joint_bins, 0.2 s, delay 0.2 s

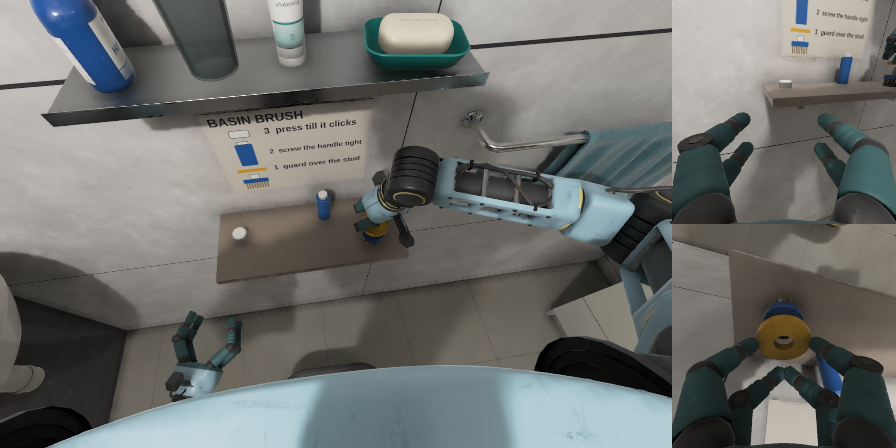R joints 55 49 -76 121 48 -79 -35, 443 -128 980, 33 9 -94, -28 96 0, 51, tips 19 -34 131, 19 33 131, -19 5 130, -19 -5 130. L joints -39 45 -38 95 50 61 63, 278 231 878, 97 -24 0, -24 -97 0, 70, tips 19 43 131, 19 -43 132, -19 -43 132, -19 43 132. Torso joints 820. Base. Camera 119 -8 1504, 51 -6 -86, -12 -99 0

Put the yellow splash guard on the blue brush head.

127 127 127 127 126 129 128 83 128 128 128 128 128 128 128 128 128 128 128 128 128 128 128 128 128 128 128 160 128 128 128 128 128 128 128 128 128 128 128 128 128 128 128 128
